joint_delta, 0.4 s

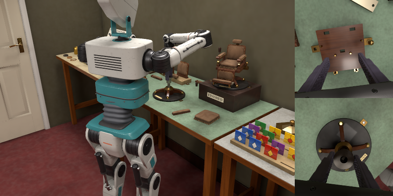R joints 103 25 -103 95 -78 82 -28, 462 -84 131, 0 1 -100, -100 -10 0, 52. L joints 84 29 -81 46 82 -90 -95, 623 309 78, 0 0 -100, -93 36 0, 76. Torso joints 391. Base. Camera -1134 -848 753, 79 46 -40, 49 -87 -4

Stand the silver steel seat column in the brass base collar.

R491501494503490491502490 L500500500501500500501500
